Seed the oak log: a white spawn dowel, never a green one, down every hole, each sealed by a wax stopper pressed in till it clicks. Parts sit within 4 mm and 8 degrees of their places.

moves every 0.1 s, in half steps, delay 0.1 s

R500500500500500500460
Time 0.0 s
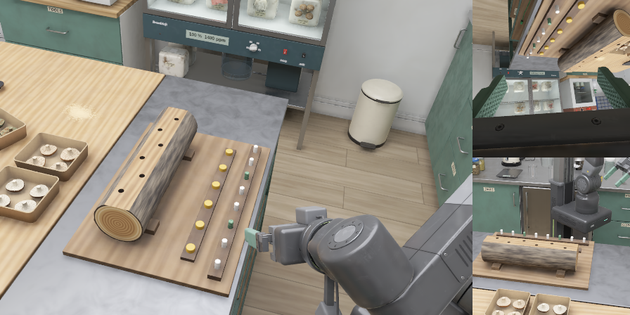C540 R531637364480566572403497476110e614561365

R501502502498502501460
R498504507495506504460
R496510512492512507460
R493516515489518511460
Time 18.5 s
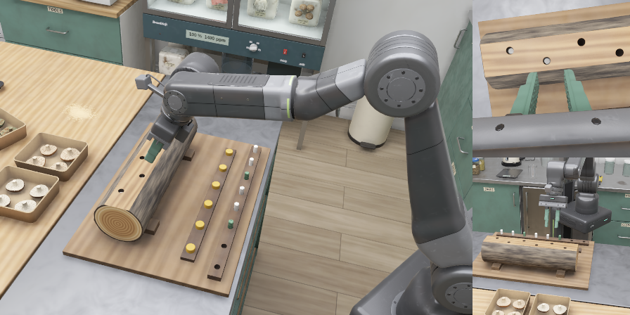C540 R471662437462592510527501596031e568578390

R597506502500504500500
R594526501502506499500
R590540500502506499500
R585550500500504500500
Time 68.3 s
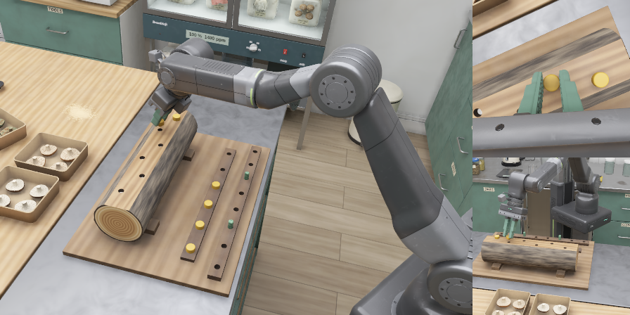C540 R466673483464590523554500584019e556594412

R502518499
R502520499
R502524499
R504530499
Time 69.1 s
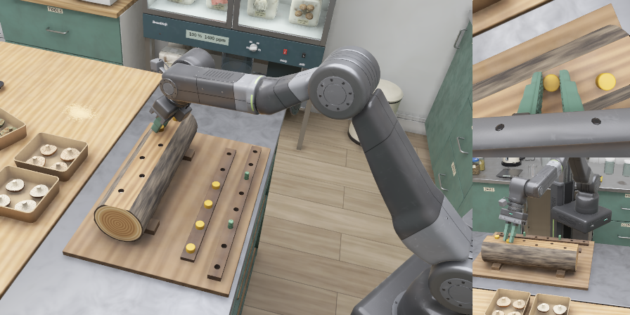C540 R466678483462589524554500584019e555595412

R504520499
R504508499
R504500499
R504496499
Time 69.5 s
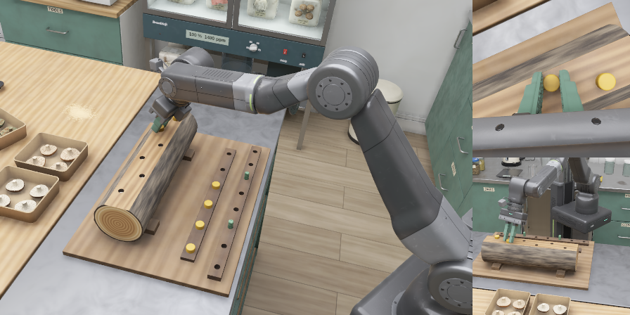C540 R466678483463590523554500584019e555595412

R504494499
hold
hold
R504494499500500500515
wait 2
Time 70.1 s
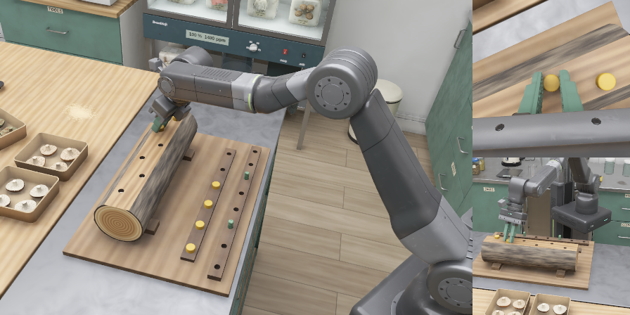C540 R466678483464590523554500584019e555595412

hold
hold
hold
R502492499500500500504
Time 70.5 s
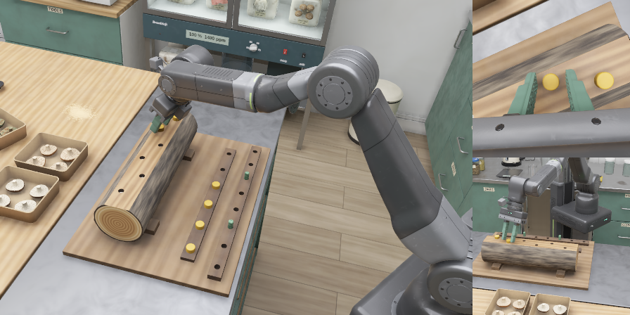C540 R466677483464590523554500584034e555595412

R502478499
R505458496500498500500
R510440492
R528430483500498500500
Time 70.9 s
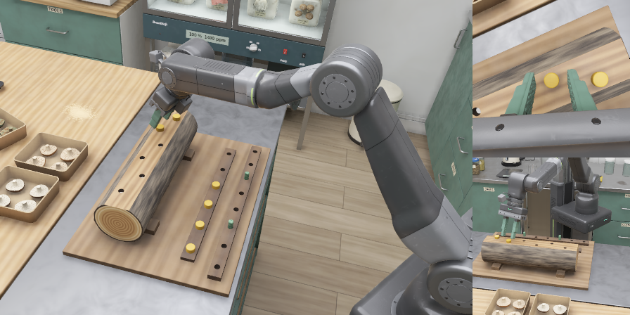C540 R467669482464590523553500585038e557592411

R551428470500496500500
R570454459
R580496452500496500500
R581536450499496498500
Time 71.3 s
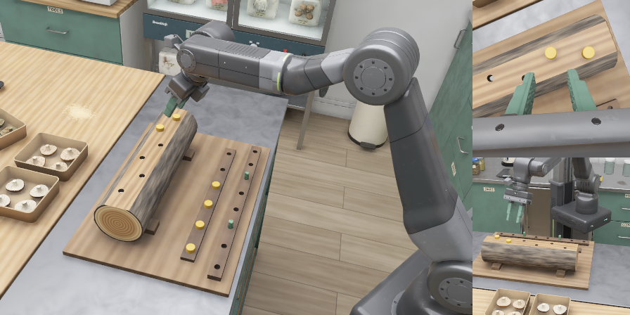C540 R478660476463590522551500586038e567583406

R577558454
R568572459499498498500
R560582462499496498500
R554586467
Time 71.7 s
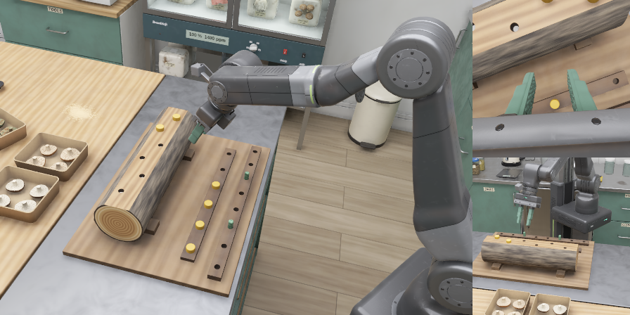C540 R494673466463591521549500587038e576576400

R548590469500496500500
R541586474
R532572482499498498500
R521552488499498498500
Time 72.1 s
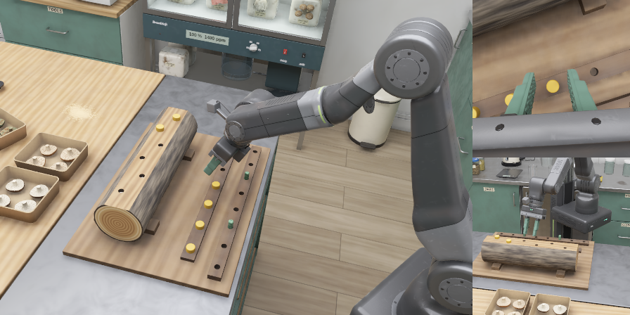C540 R504694460463591520547500588038e574577401

R512534491
R508518493
R503506497
R502500499
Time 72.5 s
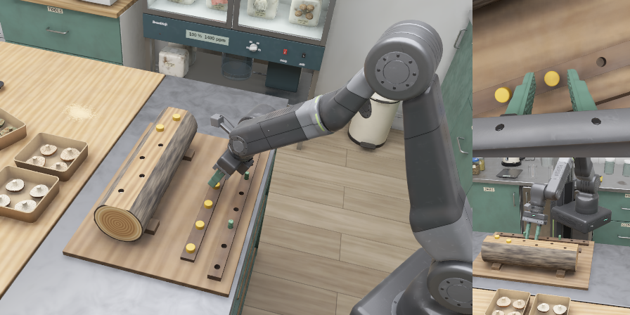C540 R505699459463591519546500589038e573578402

hold
hold
R497510499
R496522501
R496524501
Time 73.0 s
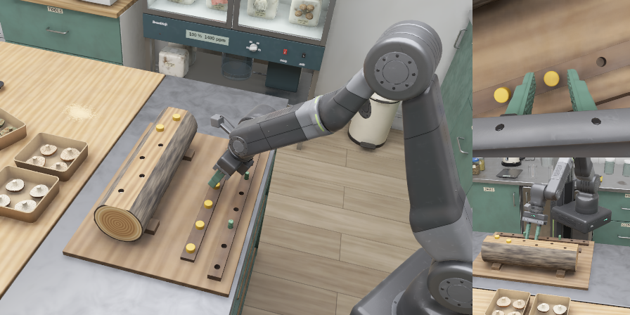C540 R505700459463591519546500589038e572579403

R500516500
hold
hold
R501498497500500500462
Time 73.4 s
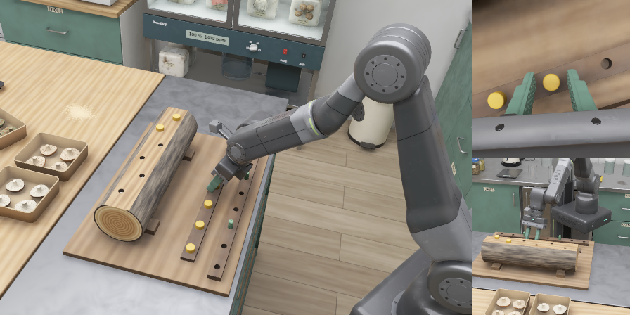C540 R505703459463591519546500589038e570580404

hold
hold
hold
hold
hold
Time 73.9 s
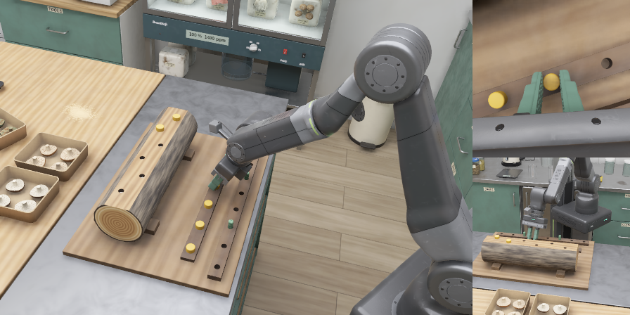C540 R505703459463591519546500589019e570580404

R500498500
R500490500
R502478499
R497458499
R492442501
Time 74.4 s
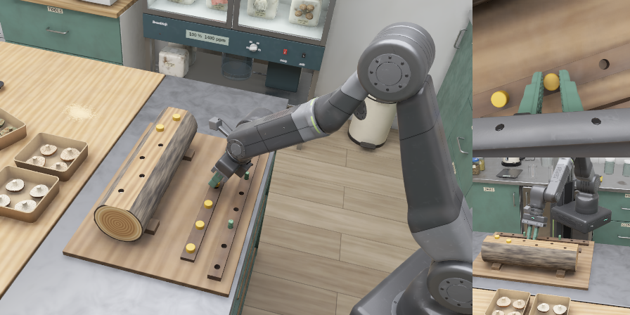C540 R504699459463591519546500589019e572579403

R480430503
R466422506
R453424507
R442428509
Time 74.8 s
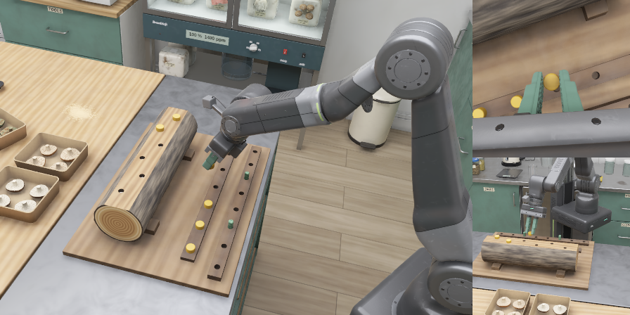C540 R497683461463591519546500589019e576576400

R432438513
R426448513
R422462515
R420476515
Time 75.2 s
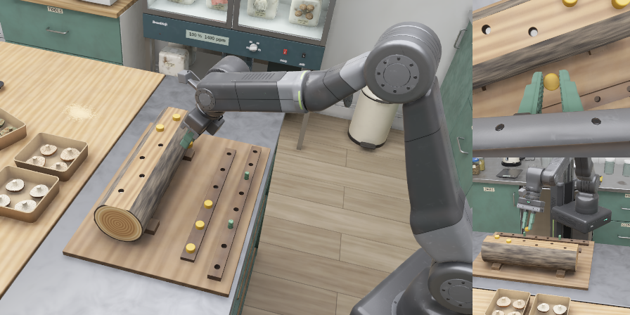C540 R481672464464591519546500589019e569580401

R431492511
R447504507
R468508506
R484506504
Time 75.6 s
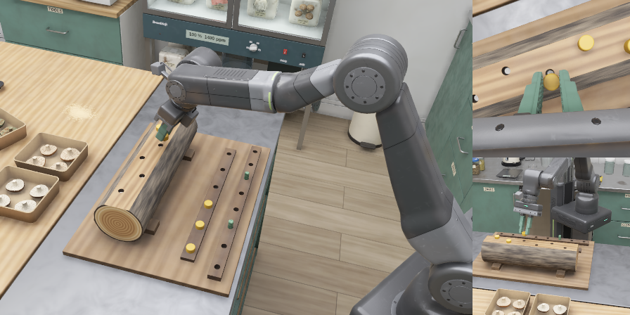C540 R470672466464591519546500589019e562585403

R494502502
hold
hold
hold
R503508497
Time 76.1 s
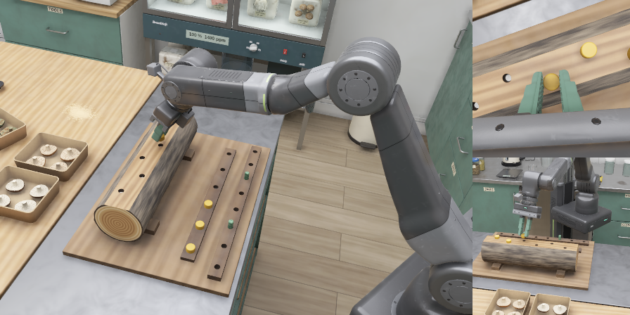C540 R468673467463591519546500589019e560587404

R503516497
R503520497
R502518499
R502520499
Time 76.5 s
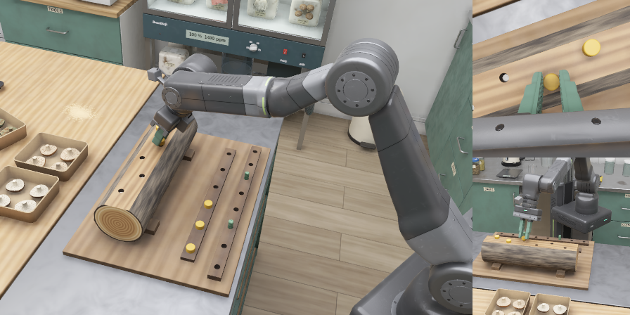C540 R468676467463591519546500589019e560588404

R502524499
R503530497
R503538497
R501540497
